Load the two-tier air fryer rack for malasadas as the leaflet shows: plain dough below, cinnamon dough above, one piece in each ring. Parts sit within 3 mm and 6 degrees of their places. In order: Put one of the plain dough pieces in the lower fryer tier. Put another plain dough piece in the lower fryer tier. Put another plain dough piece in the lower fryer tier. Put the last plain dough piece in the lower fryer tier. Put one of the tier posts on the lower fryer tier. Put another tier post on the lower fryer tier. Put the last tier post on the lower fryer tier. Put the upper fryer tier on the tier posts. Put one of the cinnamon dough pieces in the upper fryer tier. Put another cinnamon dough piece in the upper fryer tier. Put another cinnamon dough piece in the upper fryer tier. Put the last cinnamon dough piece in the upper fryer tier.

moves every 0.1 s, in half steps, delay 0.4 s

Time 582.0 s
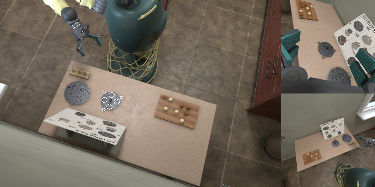C571 R443780409555549432430483431112e327760533

hold
R500498500
R500492500e500492500
R502486500e500484500
R502480500e500478500
R502472498e500472500
R500464498e500464500
R502460500e500460500
R502454500e500458500
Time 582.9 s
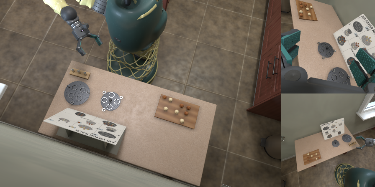C571 R442779409555549432430483431112e327758533

R500448500e500458500
R500450500e500458500
R502458500e500458500
R502458498e500458500
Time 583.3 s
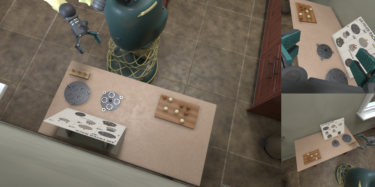C571 R443771409555549432430483431112e327751533

R500460498e500460500
R500460500e500460500
R502458500e500458500
R502456500e500458500
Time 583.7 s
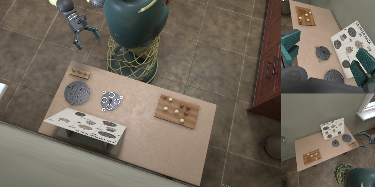C571 R443761409555549432430483431112e327742533

R502460500e500458500
R500458500e500456500
R500456500e500456500
R502454498e500456500
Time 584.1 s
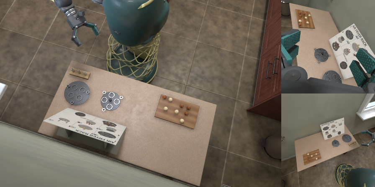C571 R443752409555549432430483431112e327733533

R502458498e500458500
R500460500e500458500
R500456500e500458500
R502456500e500458500
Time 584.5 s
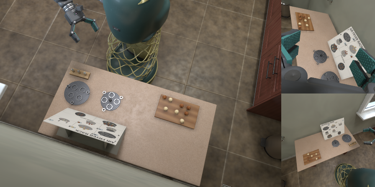C571 R442742409555549432430483431112e327723533

R502460498e500460500
R502462498e500460500
R500462500e500460500
R500460500e500458502
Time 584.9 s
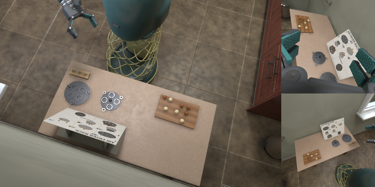C571 R442733409555549432430483431112e327714533

R502456500e500458500
R502458500e500460500
R500460500e500460500
R500460500e500458500
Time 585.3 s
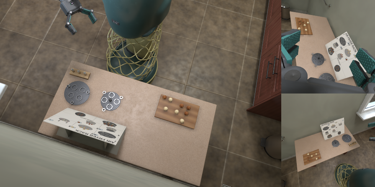C571 R443724409555549432430483431112e327705533

R502456500e500456500
R502456498e500456498
R502456498e500456500
R502458498e500458500
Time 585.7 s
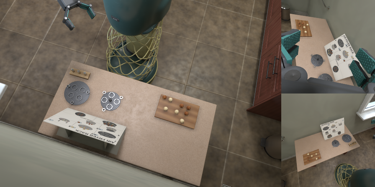C571 R442715409555549432430483431112e327696533

R500462500e500460500
R500458500e500458500
R502456500e500456500
R502460500e500458500
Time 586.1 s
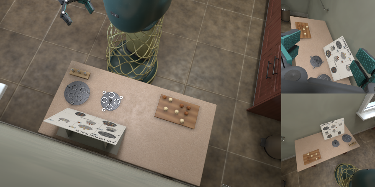C571 R443705409555549432430483431112e327686533

R502466498e500460500
R500474498e500464500
R500482500e500476500
R500488500e500488500
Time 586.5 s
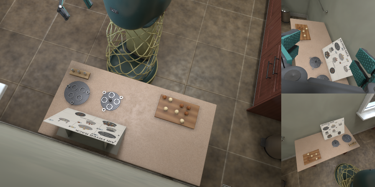C571 R442696409555549432430483431112e327677533

hold
hold
hold
R502498500 B500500504
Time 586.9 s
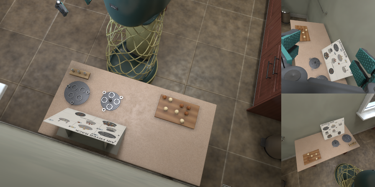C571 R443690409555549432430483431112e327670533

B500500516
B500500532
R503500495 B500500546
R506500493 B500500558
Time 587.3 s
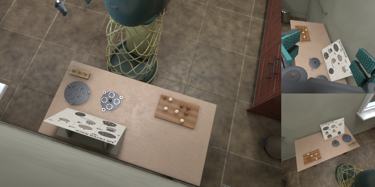C571 R442690409555549432430483431112e327669533

B500500565
B500500567
B500500565
B500500558
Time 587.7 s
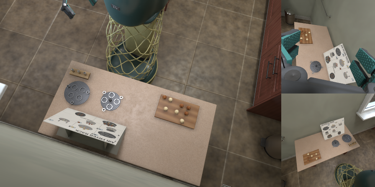C571 R452690405560549437436483425112e326669518

B500500547
B500500532
B500500515
R497498504
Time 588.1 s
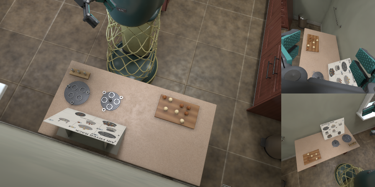C571 R475690398572549450452483414112e329669484

hold
hold
hold
hold
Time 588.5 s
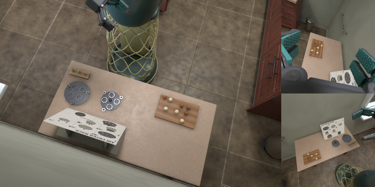C571 R487690396576549458461483410112e333669467

hold
R500500502
hold
hold
